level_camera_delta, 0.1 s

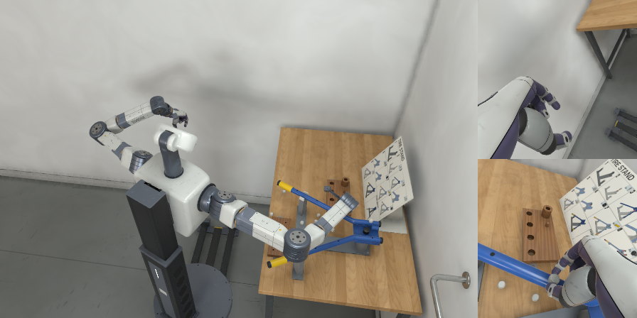R 421 1462 1158, -21 97 14, 63 3 78, 6, tips 15 31 124, 16 59 125, 7 45 62, -10 43 55, -22 42 51. L -343 1342 1634, 0 100 0, -68 0 -73, 24, tips 15 -19 124, 15 -74 125, 6 -43 74, -10 -40 66, -21 -39 60. Base. Camera 2425, -2 70 72, 100 3 0

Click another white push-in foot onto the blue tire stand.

R500503500500500500494t502516495i502484494m500500501r500500500l500500500 L500500500500500500501t500500500i499500501m500500499r500500500l500500500 B500500500
